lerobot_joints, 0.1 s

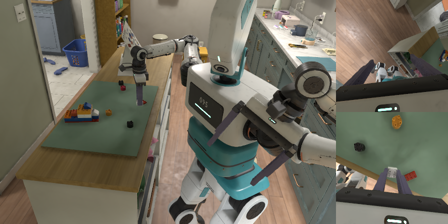R joints 80 123 -77 133 -83 90 24, 198 -476 72, 0 0 -100, -24 -97 0, 30. L joints 45 110 14 128 -40 95 -105, 249 285 322, 35 -25 -90, 40 -83 39, 128. Torso joints 352. Base. Camera 637 645 770, -40 -74 -53, -89 45 4
{"right_j1.pos": 80.1, "right_j2.pos": 123.2, "right_j3.pos": -76.6, "right_j4.pos": 132.9, "right_j5.pos": -82.5, "right_j6.pos": 90.1, "right_j7.pos": 24.2, "right_grip.pos": 24, "left_j1.pos": 44.7, "left_j2.pos": 110.0, "left_j3.pos": 13.6, "left_j4.pos": 128.4, "left_j5.pos": -39.6, "left_j6.pos": 95.4, "left_j7.pos": -104.8, "left_grip.pos": 100, "t1.pos": 351.9, "forward.pos": 0.0, "left.pos": 0.0, "turn_left.pos": 0.0}

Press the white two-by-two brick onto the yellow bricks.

{"right_j1.pos": 78.9, "right_j2.pos": 114.5, "right_j3.pos": -69.6, "right_j4.pos": 126.0, "right_j5.pos": -79.8, "right_j6.pos": 95.8, "right_j7.pos": 27.4, "right_grip.pos": 16, "left_j1.pos": 44.6, "left_j2.pos": 110.0, "left_j3.pos": 13.6, "left_j4.pos": 128.4, "left_j5.pos": -39.6, "left_j6.pos": 95.4, "left_j7.pos": -104.8, "left_grip.pos": 100, "t1.pos": 351.9, "forward.pos": 0.0, "left.pos": 0.0, "turn_left.pos": 0.0}
